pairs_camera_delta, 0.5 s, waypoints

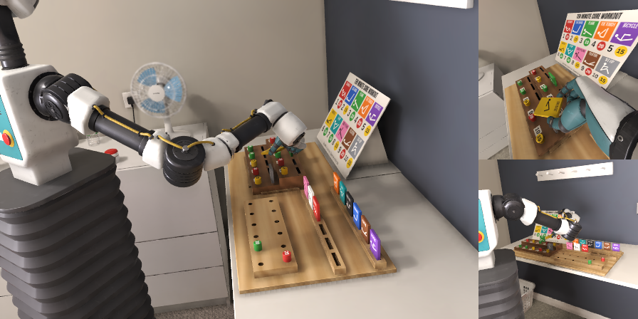R 127 -34 1366, -40 49 77, 72 -36 60, 29, tips 16 16 124, 15 76 125, 6 45 63, -10 43 56, -22 42 51. Base. Camera 1574, -12 -91 -39

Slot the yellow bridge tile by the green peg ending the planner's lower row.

position x=-3 y=-7 z=+17 rotation rx=-1.9 ry=-0.4 rz=-4.8 grip=-15 thumb thumb_x=+1 thumb_y=+12 thumb_z=-1 index index_x=+1 index_y=-12 index_z=-2 middle middle_x=+0 middle_y=+0 middle_z=+0 ring ring_x=+0 ring_y=+0 ring_z=+0 little little_x=+0 little_y=+0 little_z=+0
